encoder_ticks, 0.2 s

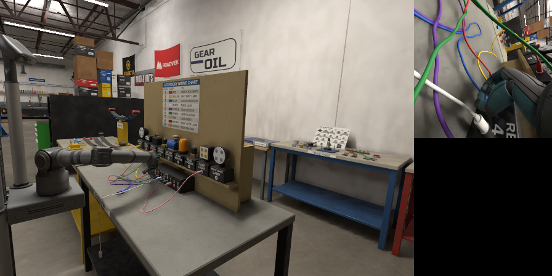R joints 55 82 76 80 -39 48 -93, 589 14 904, 37 7 -92, 1 100 8, 0, tips 15 31 89, 16 47 91, 5 36 62. Torso joints 583. Base. Camera -27 -1240 1383, 64 76 -15, 77 -64 4
2675,2981,2916,2961,1603,2594,994,0,15,31,89,16,47,91,5,36,62,583,0,0,2048

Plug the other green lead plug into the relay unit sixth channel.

2660,2986,2916,2935,1605,2603,988,0,15,37,86,17,40,87,5,37,58,583,0,0,2048
